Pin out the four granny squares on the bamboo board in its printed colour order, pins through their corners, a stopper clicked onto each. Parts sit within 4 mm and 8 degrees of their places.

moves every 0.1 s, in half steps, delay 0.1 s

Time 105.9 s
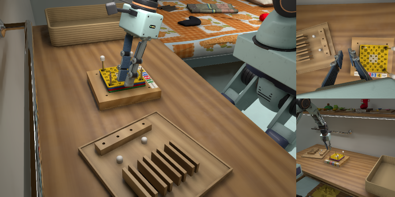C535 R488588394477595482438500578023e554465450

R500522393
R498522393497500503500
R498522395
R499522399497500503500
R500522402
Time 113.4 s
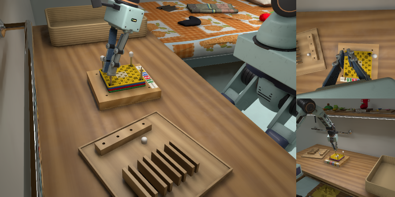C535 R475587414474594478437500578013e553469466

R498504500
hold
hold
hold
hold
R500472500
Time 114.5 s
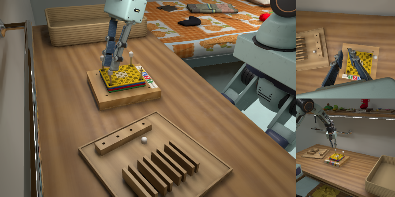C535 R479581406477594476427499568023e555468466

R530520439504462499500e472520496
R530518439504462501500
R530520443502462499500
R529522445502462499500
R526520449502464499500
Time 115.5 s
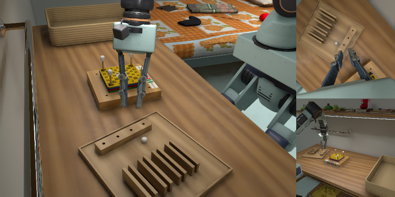C535 R495592376498596473400499502023e538482458

R524524456502462499500e466538478
R522522460502464500500e470538479
R518518465502472500500
R514512475502480500500
R507506487500488500500
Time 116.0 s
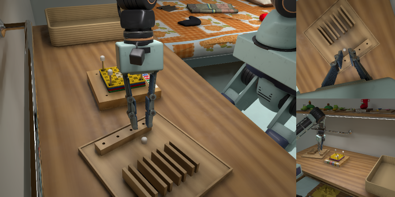C535 R501597365507597477404500470023e531490452

hold
hold
hold
hold
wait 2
R503508497502500499500
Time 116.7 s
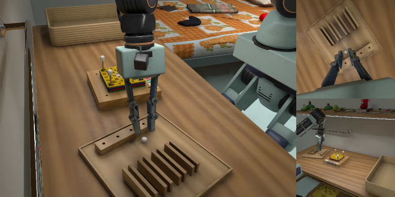C535 R501598364508597477406500467023e530491452

R505516495
R503526495
R500530498
R500534500
R500530500
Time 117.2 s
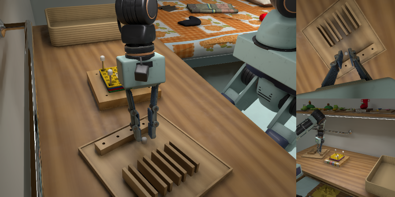C535 R502605364509597478406501467023e528494449

R500518500
R500506500
hold
hold
R500500500502500500476
hold
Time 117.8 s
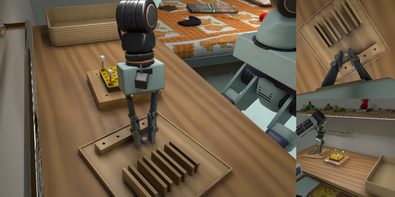C535 R502607363509597478406501467023e528495449

hold
hold
hold
hold
R500496500
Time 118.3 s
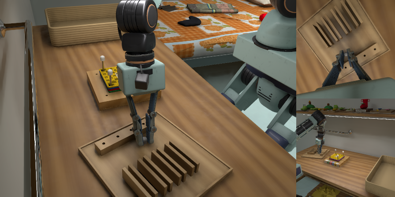C535 R502607364508597479406501467013e528495448

R500474500
R500450502
R500440516500504500500e520470527
R498440536500510500500
R496456569499518498500
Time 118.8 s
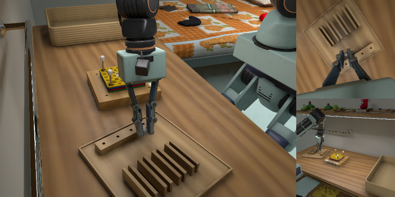C535 R502596366507597478405500469013e533488453

R495474591499522498500
R494478599500524500500
R494474599500526500500
R495470600500526500500
R494464599500524500500e560470559
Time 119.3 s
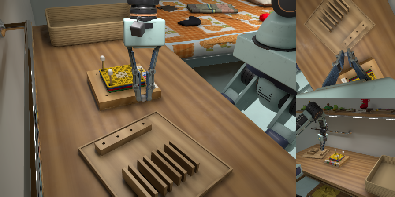C535 R500588391502597476400500492013e547476471

R494460597500522498500
R494460595500522498500
R493458591500522500500
R496460581500520500500
R497488559502514499500
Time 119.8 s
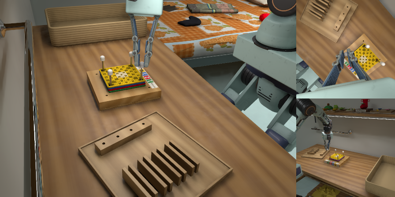C535 R499577417496597475401500513013e565469483

R497518530502508499500
R498520510
R499508504
hold
hold
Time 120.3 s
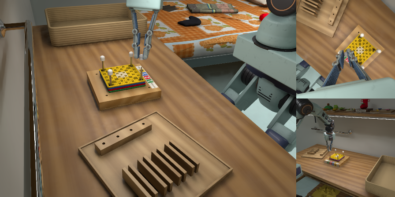C535 R498578423496597476402500519013e565469484

hold
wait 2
R501516496498500500500
R501530494
R499530496
R500520500
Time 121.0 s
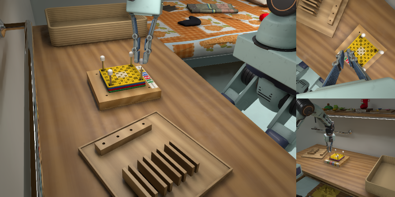C535 R498583422496597476402501519013e563471484

R500514500
R500512500
R500508500
hold
hold
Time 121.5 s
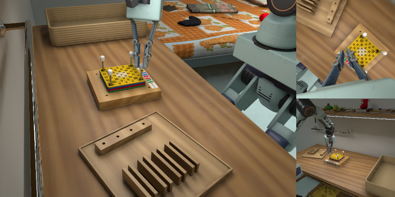C535 R498586422496597476402501519013e561472484

R502516500500500498500
R504528501
R503524503
hold
R504520501501500496500
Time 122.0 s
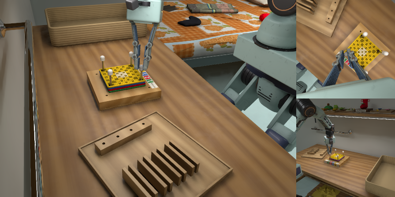C535 R498587422496597476402500518013e560472484

hold
hold
R500512500e495508505
R498506500500500500511e499504506
Re499502504
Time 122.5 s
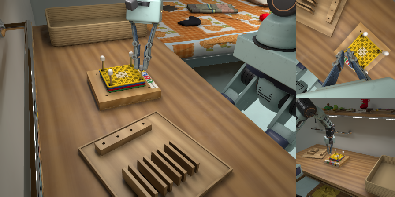C535 R498587422497597476402501518015e560473485

hold
R500498500
hold
hold
hold
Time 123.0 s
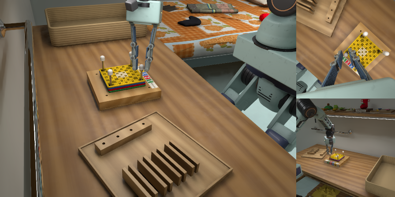C535 R498588422496597476402501518024e560473485

hold
R500478500
R504456501500500500540
R519442505500500500540
R536438506500500500540
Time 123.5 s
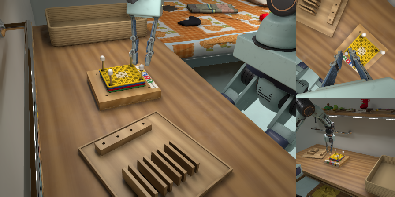C535 R500580423496597476402501519034e566469485

R551440510500500500540
R559446510500500500540
R563448512500500498540e579472504
R561452512500500498540e574480507
R553460510499500498540e565486505
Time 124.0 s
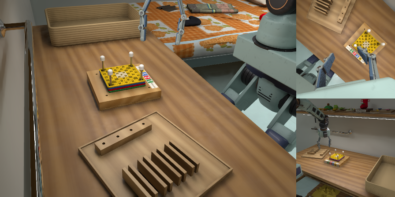C535 R513566425495597476402500519096e583461484

R539470507499498498535
R519484505
R506494501
hold
hold
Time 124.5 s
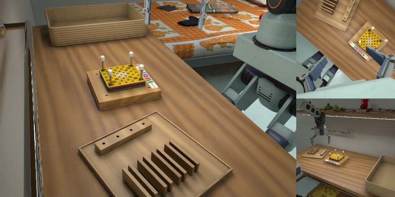C535 R520560426496597476402501518138e594459485

hold
hold
hold
hold
hold
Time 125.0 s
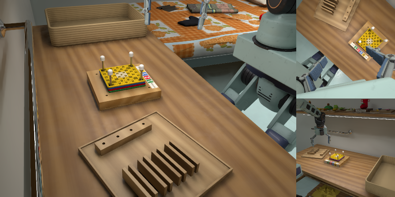C535 R520560426497597476402501518138e593459485

hold
hold
hold
hold
hold
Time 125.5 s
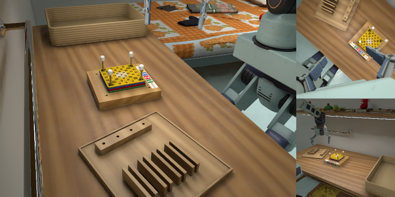C535 R520560426497597476402501518138e593459485

done
